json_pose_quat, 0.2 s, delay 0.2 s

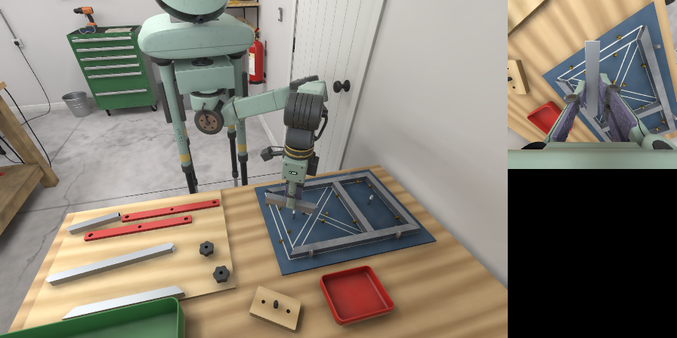R 692 135 973, -1 -1 -100, -82 58 0, 19. Base. Camera 1090 -78 1428, -75 21 -63, 28 96 -2
{"arm": {"position": [0.692, 0.135, 0.973], "rotation": [0.004, 0.460, -0.888, 0.003], "gripper": 0.019}, "base": [0.000, 0.000, 0.000]}

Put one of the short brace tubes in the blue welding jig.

{"arm": {"position": [0.722, 0.244, 0.963], "rotation": [0.000, 0.372, -0.928, -0.001], "gripper": 0.000}}
